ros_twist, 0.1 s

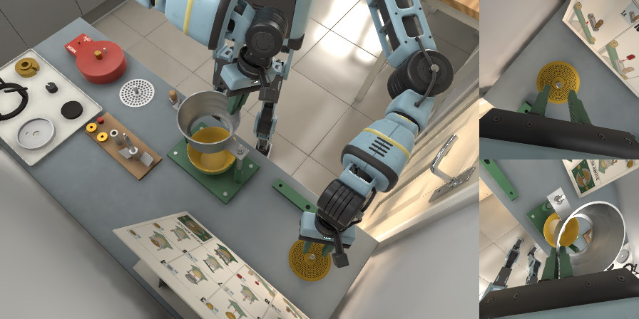R 410 79 232, 24 -21 -95, 71 -62 32, 5. L 621 364 68, 25 5 -97, 15 -99 -1, 35. Base. Camera 832 217 884, -42 -11 -90, -32 95 3

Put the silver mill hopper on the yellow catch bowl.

right_twist: {linear: {x: 0.000, y: 0.001, z: -0.100}, angular: {x: 0.00, y: 0.00, z: 0.00}}
right_gripper: {position: 0.000}
left_twist: {linear: {x: 0.000, y: 0.000, z: 0.000}, angular: {x: 0.00, y: 0.00, z: 0.00}}
left_gripper: {position: 0.035}
cmd_vel: {linear: {x: 0.000, y: 0.000}, angular: {z: 0.00}}
